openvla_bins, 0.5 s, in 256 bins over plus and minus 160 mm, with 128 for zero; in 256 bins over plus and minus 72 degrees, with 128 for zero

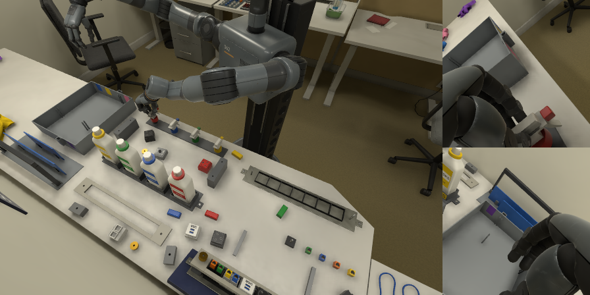R -586 -461 951, 1 60 80, -40 74 -55, 37, tips 16 20 124, 26 73 125, 6 74 125, -13 40 67. L -331 -170 1028, 0 60 80, 88 39 -28, 10, tips 17 -32 123, 25 -59 124, 6 -59 124, -13 -40 64. Base. Camera 794, 0 -61 -79

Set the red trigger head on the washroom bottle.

128 128 128 128 128 128 100 128 128 128 128 128 128 128 128 128 128 128 128 152 129 47 128 118 114 0 128 123 127 127 130 128 128 130 128 128 127 125 128 128 128
